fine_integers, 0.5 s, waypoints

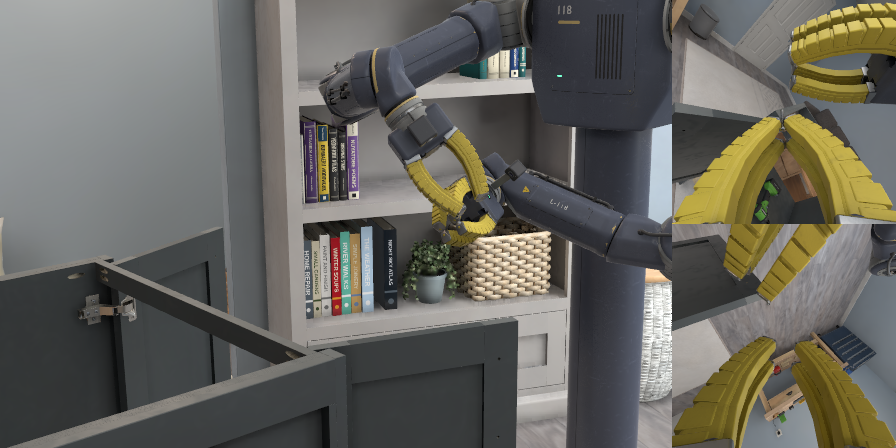R 645 116 1025, -16 62 -77, -68 50 54, 21. L 613 53 972, 94 31 -12, 27 -49 83, 1. Camera 1824 972 1341, -70 -68 -23, -69 72 -3
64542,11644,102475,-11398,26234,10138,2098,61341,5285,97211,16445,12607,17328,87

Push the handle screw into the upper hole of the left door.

63803,12661,101875,-11342,25734,11078,2000,60142,6292,82855,18037,16428,16469,0
